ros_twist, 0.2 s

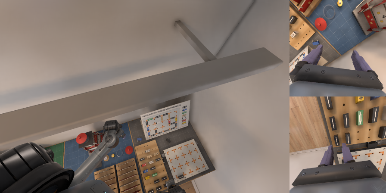R 153 -203 82, 0 0 -100, 64 77 0, 30. L 240 280 188, 0 0 -100, 0 100 0, 94. Base. Camera 216 35 1020, 42 26 -87, 54 -84 0

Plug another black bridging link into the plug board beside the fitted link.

right_twist: {linear: {x: -0.036, y: 0.023, z: -0.049}, angular: {x: 0.00, y: 0.00, z: 0.00}}
right_gripper: {position: 0.030}
left_twist: {linear: {x: 0.000, y: 0.000, z: 0.000}, angular: {x: 0.00, y: 0.00, z: 0.00}}
left_gripper: {position: 0.094}
cmd_vel: {linear: {x: 0.000, y: 0.000}, angular: {z: 0.00}}
